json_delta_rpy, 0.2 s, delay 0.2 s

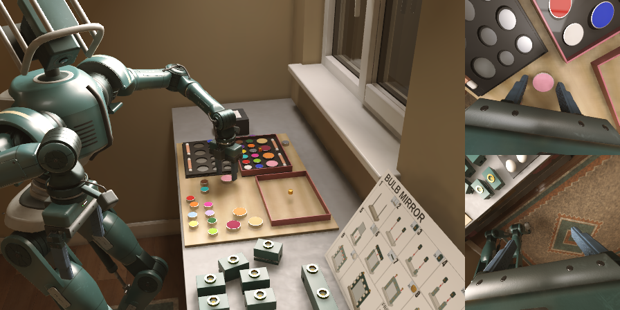R 321 -451 319, 0 0 -100, 0 -100 0, 110. L 405 319 38, -1 0 -100, 90 -44 -1, 57. Base. Camera 754 -1053 878, -20 86 -48, 98 21 -3

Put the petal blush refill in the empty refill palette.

{"left": {"position": {"x": -0.2, "y": 0.5, "z": -1.2}, "grip": 0.38}}
